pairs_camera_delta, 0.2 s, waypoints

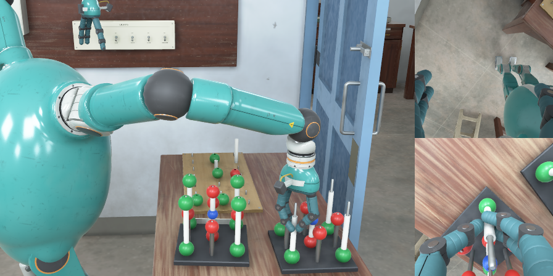R 199 194 1093, 0 94 34, -75 -22 62, 0, tips 0 -8 145, 12 5 146, -12 14 147. L -398 -332 1705, 0 94 34, 61 27 -74, 126, tips 0 75 145, 12 -74 147, -12 -74 147. Base. Camera 657, 1 -94 -34

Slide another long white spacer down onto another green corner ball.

R: position x=+0 y=-9 z=-5 rotation rx=+0.2 ry=+0.4 rz=+0.3 grip=+26 thumb thumb_x=+0 thumb_y=-15 thumb_z=+0 index index_x=+0 index_y=+16 index_z=+0 middle middle_x=+0 middle_y=+16 middle_z=-1 | L: position x=+0 y=+0 z=-1 rotation rx=+0.0 ry=+0.0 rz=+0.1 | base forward=+0 left=+0 turn_left=+0.0
